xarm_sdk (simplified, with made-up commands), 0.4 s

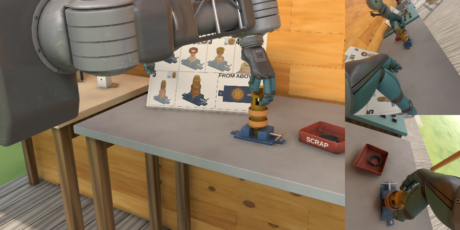R 651 -239 133, 16 22 -96, -58 -77 -27, 55, tips 15 12 125, 24 82 125, 6 82 125, -10 40 65. L 614 190 170, 0 -1 -100, -29 96 -1, 96, tips 15 12 123, 21 -106 124, 4 -106 125, -13 -107 122. Base. Camera -390 -657 483, 77 53 -34, 56 -83 -4
right.set_servo_cartesian([651.1, -238.9, 133.3, -164.4, 0.1, -37.2])
right.set_gripper_position(490)
right.move_thumb(15.0, 11.9, 124.7)
right.move_index(23.6, 82.2, 125.2)
right.move_middle(6.2, 82.2, 125.2)
right.move_ring(-10.2, 40.3, 65.4)
left.set_servo_cartesian([613.7, 190.4, 169.7, -179.5, -0.1, -163.1])
left.set_gripper_position(850)
left.move_thumb(15.1, 12.0, 123.1)
left.move_index(21.1, -105.7, 124.2)
left.move_middle(4.0, -106.2, 125.3)
left.move_ring(-12.5, -106.9, 121.5)
base.move(0.0, 0.0, 0.0)

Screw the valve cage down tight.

right.set_servo_cartesian([650.0, -237.1, 133.9, -164.8, -0.3, 12.5])
right.set_gripper_position(487)
right.move_thumb(15.1, 12.0, 124.7)
right.move_index(23.5, 82.6, 125.2)
right.move_middle(6.2, 81.9, 125.1)
right.move_ring(-10.2, 40.3, 64.9)
left.set_servo_cartesian([613.7, 190.3, 169.6, -179.5, -0.1, -163.1])
base.move(0.1, 0.0, 0.0)
